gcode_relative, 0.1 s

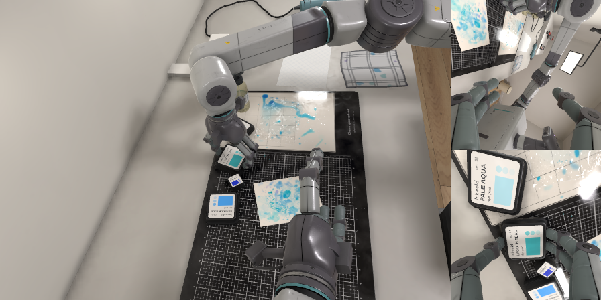R 804 -17 29, -1 0 -100, -97 25 1, 64, tips 0 -42 145, 12 39 147, -12 39 147. L 599 165 242, -10 -94 -31, 29 -33 90, 87, tips 0 53 145, 12 -52 147, -12 -52 147. Camera 623 394 652, 26 -54 -80, -96 -22 -17

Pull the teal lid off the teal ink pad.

T1 G91 G1 X0.1 Y0.4 Z1.2 A0.0 B0.0 C0.0 S48.7
T1 M100 (thumb) 0.0 1.2 0.0
T1 M100 (index) 0.0 -1.7 0.0
T1 M100 (middle) 0.0 -1.1 0.0
T2 G91 G1 X0.0 Y-2.9 Z-0.1 A-0.8 B0.1 C0.2 S87.7
